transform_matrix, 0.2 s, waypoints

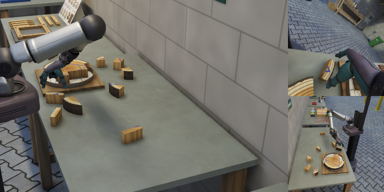R 355 232 91, -1 0 -100, -71 70 1, 96, tips 15 -10 124, 23 99 126, 7 104 125, -10 40 66, -21 39 60. Base. Camera -403 -1414 892, 56 71 -44, 79 -62 1
matrix: -0.703 -0.711 -0.007 0.355 -0.711 0.703 0.002 0.232 0.003 0.007 -1.000 0.091; gripper: 0.096; thumb: 0.015 -0.010 0.124; index: 0.023 0.099 0.126; middle: 0.007 0.104 0.125; ring: -0.010 0.040 0.066; little: -0.021 0.039 0.060
base: 0.000 0.000 0.000

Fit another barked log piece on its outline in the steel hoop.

matrix: -0.705 -0.709 -0.008 0.355 -0.709 0.705 0.001 0.232 0.005 0.006 -1.000 0.089; index: 0.024 0.104 0.125; little: -0.021 0.039 0.059
